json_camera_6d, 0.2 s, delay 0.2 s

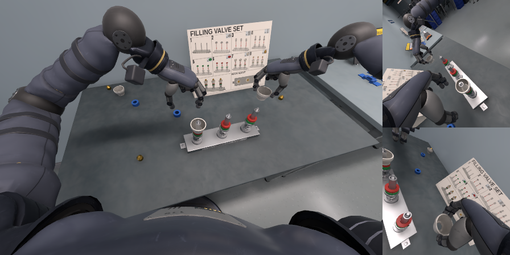R 282 -140 500, 1 55 83, -73 -57 38, 47, tips 15 17 124, 24 79 126, 6 79 125, -10 43 56, -22 42 51. L -19 -73 411, 0 55 83, -99 11 -7, 65, tips 15 -7 124, 23 -87 125, 6 -87 125, -10 -40 66, -21 -39 59. Base. Camera 504, 0 -55 -83
{"right": {"position": [0.282, -0.140, 0.500], "rotation": [-0.686, 0.610, -0.397, -0.728, -0.567, 0.385], "gripper": 0.047, "thumb": [0.015, 0.017, 0.124], "index": [0.024, 0.079, 0.126], "middle": [0.006, 0.079, 0.125], "ring": [-0.010, 0.043, 0.056], "little": [-0.022, 0.042, 0.051]}, "left": {"position": [-0.019, -0.073, 0.411], "rotation": [0.131, 0.827, -0.547, -0.991, 0.111, -0.068], "gripper": 0.065, "thumb": [0.015, -0.007, 0.124], "index": [0.023, -0.087, 0.125], "middle": [0.006, -0.087, 0.125], "ring": [-0.010, -0.040, 0.066], "little": [-0.021, -0.039, 0.059]}, "base": [0.000, 0.000, 0.000]}

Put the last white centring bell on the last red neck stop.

{"right": {"position": [0.246, -0.112, 0.430], "rotation": [-0.579, 0.678, -0.453, -0.815, -0.480, 0.325], "gripper": 0.032, "thumb": [0.016, 0.030, 0.122], "index": [0.023, 0.074, 0.125], "middle": [0.006, 0.071, 0.124], "ring": [-0.010, 0.044, 0.055], "little": [-0.021, 0.041, 0.051]}, "left": {"position": [-0.095, -0.105, 0.461], "rotation": [0.267, 0.802, -0.534, -0.964, 0.226, -0.142], "gripper": 0.065, "thumb": [0.016, -0.007, 0.124], "index": [0.023, -0.087, 0.125], "middle": [0.006, -0.087, 0.126], "ring": [-0.010, -0.040, 0.066], "little": [-0.021, -0.039, 0.059]}, "base": [0.000, 0.000, 0.000]}
